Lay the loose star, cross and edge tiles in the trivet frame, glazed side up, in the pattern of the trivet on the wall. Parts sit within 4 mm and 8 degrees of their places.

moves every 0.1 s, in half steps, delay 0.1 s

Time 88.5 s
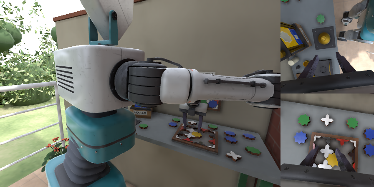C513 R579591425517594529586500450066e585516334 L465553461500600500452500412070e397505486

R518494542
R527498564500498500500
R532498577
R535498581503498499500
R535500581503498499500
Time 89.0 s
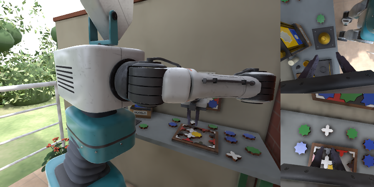C513 R585589440516595529587500451029e582516349 L465553461500600500452500412070e397505486

R536500582501498498500
R535500581501498498500
R526506566
R520512547501498498500
R511508523
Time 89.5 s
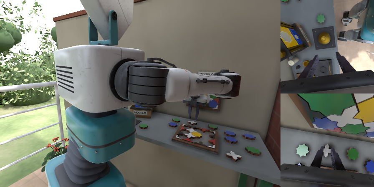C513 R594589460515594529588500453029e574518367 L465553462500600500452500412070e397505486

R505502507
R502500501
hold
R500504500
R500522500
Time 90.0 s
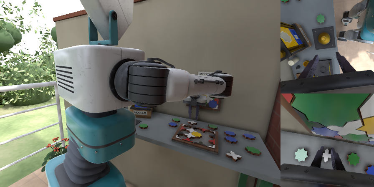C513 R595590462516594529588500453029e573519368 L465553461500600500452500412070e397505486

R500538500
R498530499
hold
hold
R500500500500500500471
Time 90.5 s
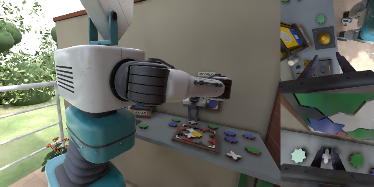C513 R594596462516594529588500453029e573521369 L465553461500600500452500412070e397505486

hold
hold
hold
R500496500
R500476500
